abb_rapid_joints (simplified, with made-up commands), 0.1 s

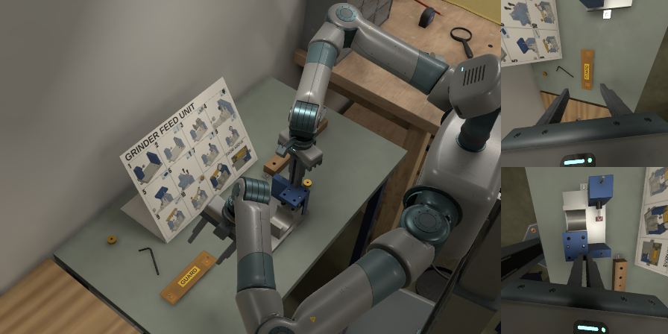R joints 101 9 -98 114 -83 80 36, 448 53 125, 0 0 -100, 93 -37 0, 9. L joints 92 73 -80 131 -105 93 -33, 527 410 189, 37 14 -92, -93 1 -37, 77. Torso joints 730. Camera 72 1131 1487, 28 -59 -76, -88 -48 4
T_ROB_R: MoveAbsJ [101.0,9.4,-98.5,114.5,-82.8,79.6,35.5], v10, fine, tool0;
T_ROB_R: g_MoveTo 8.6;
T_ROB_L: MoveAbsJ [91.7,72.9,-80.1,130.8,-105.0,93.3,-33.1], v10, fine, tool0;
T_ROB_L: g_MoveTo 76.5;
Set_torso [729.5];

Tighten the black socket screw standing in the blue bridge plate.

T_ROB_R: MoveAbsJ [101.7,9.2,-99.1,114.5,-82.9,78.8,52.2], v30, fine, tool0;
T_ROB_R: g_MoveTo 0.5;
T_ROB_L: MoveAbsJ [91.6,72.9,-80.1,130.7,-105.0,93.3,-33.2], v10, fine, tool0;
